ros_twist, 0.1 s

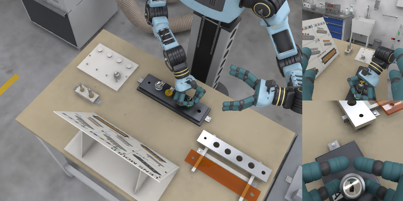R 400 187 63, 29 65 -70, 91 -41 0, 4, tips 19 -11 106, 19 9 105, -19 20 109, -19 -21 110. L 406 298 319, 35 -93 -13, -92 -36 14, 112, tips 19 66 131, 19 -66 131, -19 -66 131, -19 66 131. Base. Camera 992 407 1201, -39 -29 -87, -60 80 1

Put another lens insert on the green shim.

right_twist: {linear: {x: 0.002, y: 0.000, z: -0.015}, angular: {x: -0.06, y: 0.02, z: 0.02}}
right_gripper: {position: 0.004}
right_thumb: {thumb_x: 0.000, thumb_y: 0.000, thumb_z: 0.000}
right_index: {index_x: 0.000, index_y: 0.000, index_z: 0.000}
right_middle: {middle_x: 0.000, middle_y: 0.000, middle_z: 0.000}
right_ring: {ring_x: 0.000, ring_y: 0.000, ring_z: 0.000}
left_twist: {linear: {x: 0.000, y: 0.000, z: 0.000}, angular: {x: 0.00, y: 0.00, z: 0.00}}
left_gripper: {position: 0.112}
left_thumb: {thumb_x: 0.000, thumb_y: 0.000, thumb_z: 0.000}
left_index: {index_x: 0.000, index_y: 0.000, index_z: 0.000}
left_middle: {middle_x: 0.000, middle_y: 0.000, middle_z: 0.000}
left_ring: {ring_x: 0.000, ring_y: 0.000, ring_z: 0.000}
cmd_vel: {linear: {x: 0.000, y: 0.000}, angular: {z: 0.00}}
